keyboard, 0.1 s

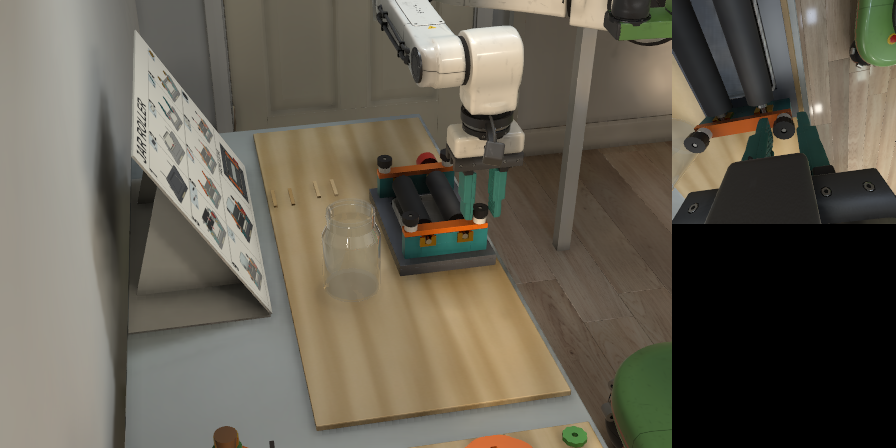R 185 701 1142, 0 100 0, 99 0 16, 30. Base. Camera 796, -1 54 84, 100 3 0

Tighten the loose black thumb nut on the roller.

> q12
